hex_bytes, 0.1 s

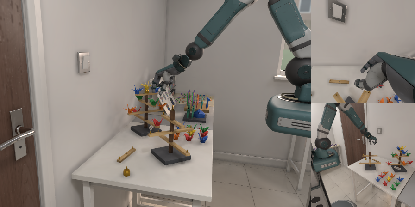R 14 194 1049, -30 93 -20, -67 -5 74, 16, tips 15 25 124, 15 69 126, 7 44 74. Base. Camera 506, 1 23 97, 100 -3 0

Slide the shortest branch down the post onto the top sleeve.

86089290883B77A746D65800800800800800800800800800800800800
